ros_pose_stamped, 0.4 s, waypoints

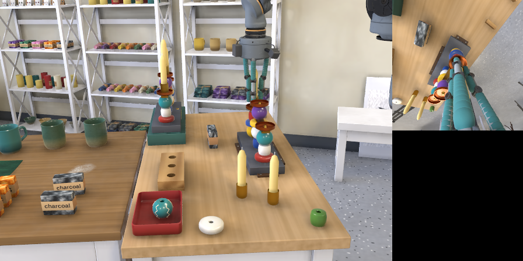R 667 -56 156, 0 0 -100, 54 -84 0, 27. Base. Camera -155 914 519, 71 -61 -35, -66 -75 -3
pose: {position: {x: 0.6671, y: -0.0557, z: 0.1564}, orientation: {x: -0.960, y: -0.281, z: 0.000, w: 0.001}}
gripper: {position: 0.0268}
base: {forward: 0.0000, left: 0.0000, turn_left: 0.000}

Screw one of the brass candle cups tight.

pose: {position: {x: 0.6675, y: -0.0561, z: 0.1565}, orientation: {x: -0.988, y: 0.156, z: 0.002, w: 0.002}}
gripper: {position: 0.0205}
base: {forward: -0.0001, left: 0.0002, turn_left: 0.000}
